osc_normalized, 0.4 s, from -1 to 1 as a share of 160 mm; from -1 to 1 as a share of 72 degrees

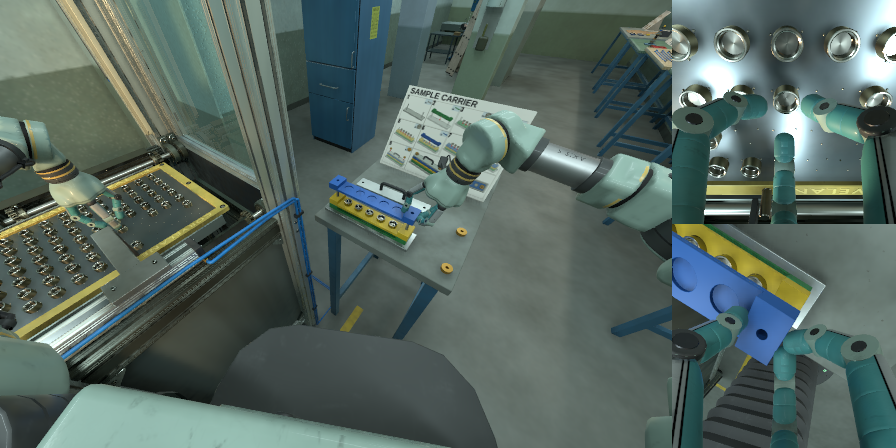R 542 -145 117, 10 27 -96, -51 -82 -28, 20, tips 0 -39 152, 7 4 140, -6 4 139. L 444 692 79, 0 -1 -100, 100 3 0, 32, tips 0 24 147, 20 -12 146, -21 -12 147. Base. Head 8 47. Camera 105 13 534, 67 9 -73, 14 -99 0

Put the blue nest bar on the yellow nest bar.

[0.000, 0.011, -0.017, -0.004, -0.003, -0.008, 0.92, 0.000, 0.000, 0.000, 0.000, 0.000, 0.000, 0.000, 0.000, 0.000, 0.000, 0.000, 0.000, 0.000, 0.000, 0.000, 0.56, 0.000, 0.000, 0.000, 0.000, 0.000, 0.000, 0.000, 0.000, 0.000, 0.000, 0.000, 0.000, 0.000, 0.000]
